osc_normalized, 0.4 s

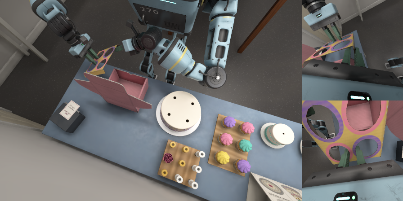R 405 -243 170, 8 46 -88, 100 1 9, 20. L 329 -138 212, 7 -82 -56, -79 30 -54, 12. Base. Camera 732 191 819, -31 -13 -94, -33 94 -2

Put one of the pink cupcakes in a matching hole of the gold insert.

[0.000, 0.000, 0.000, 0.000, 0.000, 0.000, 0.74, 0.028, 0.034, -0.012, 0.004, -0.040, -0.029, 0.60, 0.000, 0.000, 0.000]
